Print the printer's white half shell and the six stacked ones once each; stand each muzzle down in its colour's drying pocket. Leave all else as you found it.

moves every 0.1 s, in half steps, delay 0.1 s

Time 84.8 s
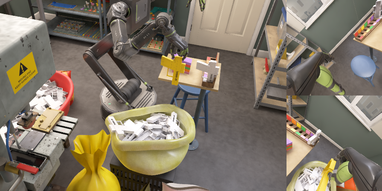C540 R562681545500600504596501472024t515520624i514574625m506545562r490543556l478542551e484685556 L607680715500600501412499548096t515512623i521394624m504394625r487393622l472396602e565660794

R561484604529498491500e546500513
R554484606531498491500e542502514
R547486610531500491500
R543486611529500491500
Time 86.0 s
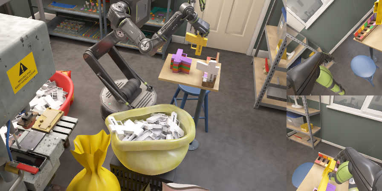C540 R603678605509590542596502474024t515520624i514574625m506545562r490543556l478542551e519687574 L608680715500600501412499548096t515512623i521394624m504394625r487393622l472396602e565660794

R583536481
R571540480
R556542483
R545542484
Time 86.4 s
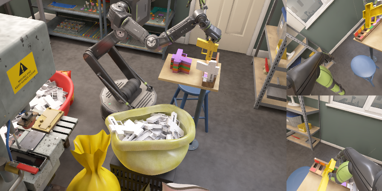C540 R620687602509590542597502474024t515520624i514574625m506545562r490543556l478542551e527684581 L608680715500600501412499548096t515512623i521394624m504394625r487393622l472396602e565660794

R530532487
R517518490
R505506495
hold
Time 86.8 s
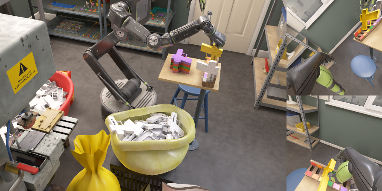C540 R627693600510590542596502474024t515520624i514574625m506545562r490543556l478542551e530684585 L608680715500600500412499548096t515512623i521394624m504394625r487393622l472396602e565660794

hold
hold
hold
hold
R498498500
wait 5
R494496499
R492496498
